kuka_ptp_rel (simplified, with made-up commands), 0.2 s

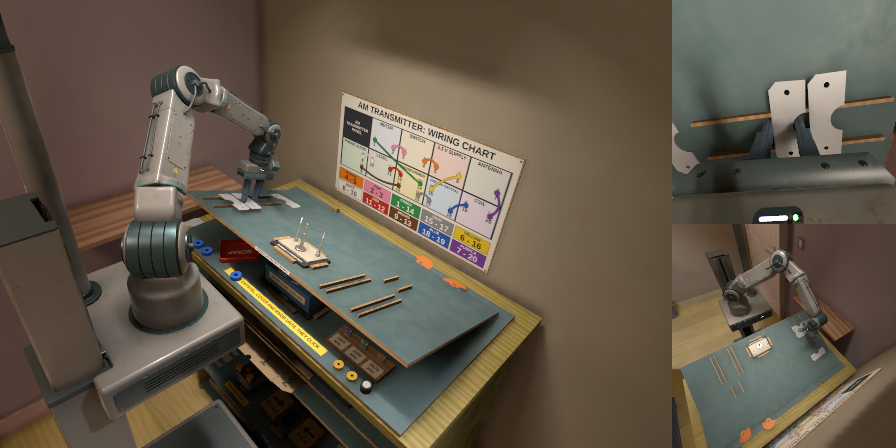R joints -56 51 -36 87 38 72 98, 474 314 960, -33 0 -94, -94 2 33, 29. Torso joints 593. Base. Camera -188 -739 1700, 59 59 -56, 73 -68 7

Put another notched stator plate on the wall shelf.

PTP_REL {A1 0.32, A2 -0.34, A3 -0.25, A4 -0.91, A5 -0.45, A6 1.11, A7 0.27}
GRIP(23.3)
